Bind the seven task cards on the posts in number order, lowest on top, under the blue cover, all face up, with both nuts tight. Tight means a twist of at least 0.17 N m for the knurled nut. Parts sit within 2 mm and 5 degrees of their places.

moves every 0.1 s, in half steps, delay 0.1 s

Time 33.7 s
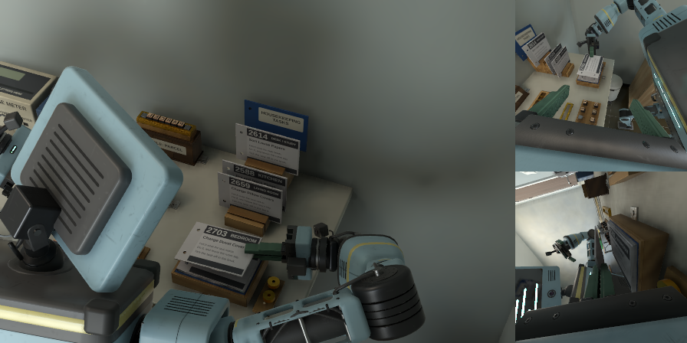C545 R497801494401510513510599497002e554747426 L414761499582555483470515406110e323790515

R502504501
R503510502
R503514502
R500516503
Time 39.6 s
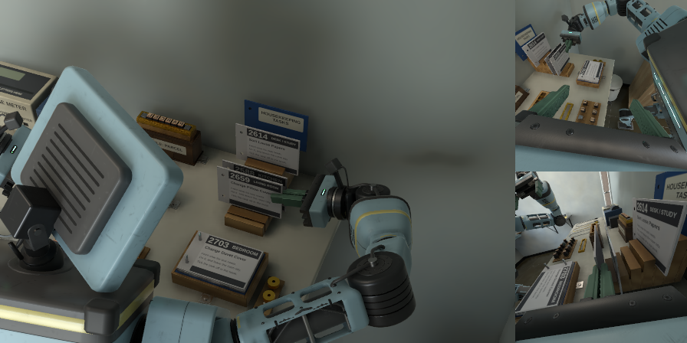C545 R511796529410526535537502593002e553754438 L414761499582555483470514406110e323790515

R488456469462502511500
R484478461451500516500
R484494458447500520500
R484500458446502519500e497482490
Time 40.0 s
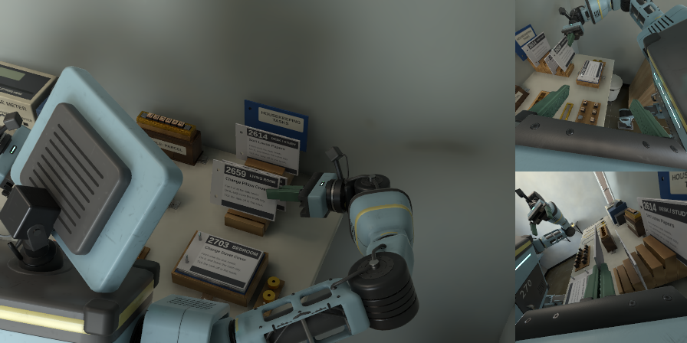C545 R509788521408526528536534587002e553749433 L414761499582555483470515406110e323790515

R484504458447502518500
R481506458447500518500
R482512457446502519500
R482516457447502518500
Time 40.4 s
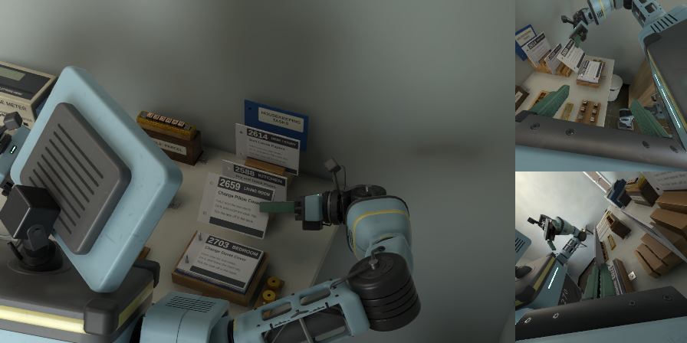C545 R504790511404522519529574561002e553746430 L414761499582555483470515406110e323790515

R484520455447502518500
R482524457445504516500
R482528457445504516500
R482532457447504518500e500498497
